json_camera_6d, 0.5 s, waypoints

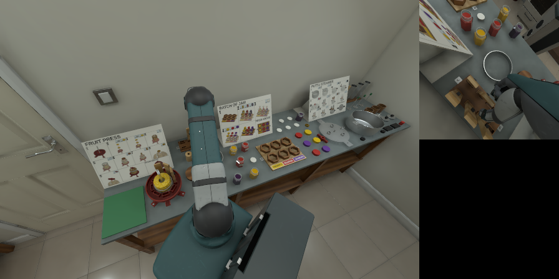R -76 -68 1061, -27 12 95, 36 93 -2, 5, tips 15 34 124, 23 55 76, 5 54 80. Base. Head -53 49. Camera 902, 0 -66 -75
{"arm": {"position": [-0.076, -0.068, 1.061], "rotation": [0.893, -0.339, 0.297, 0.360, 0.933, -0.016], "gripper": 0.005, "thumb": [0.015, 0.034, 0.124], "index": [0.023, 0.055, 0.076], "middle": [0.005, 0.054, 0.080]}, "base": [0.000, 0.000, 0.000], "head": [-0.926, 0.853]}

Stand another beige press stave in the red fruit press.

{"arm": {"position": [-0.077, -0.040, 1.094], "rotation": [0.893, -0.340, 0.297, 0.360, 0.933, -0.016], "gripper": 0.005, "thumb": [0.015, 0.034, 0.124], "index": [0.023, 0.054, 0.077], "middle": [0.005, 0.054, 0.080]}, "base": [0.000, 0.000, 0.000], "head": [-0.925, 0.853]}
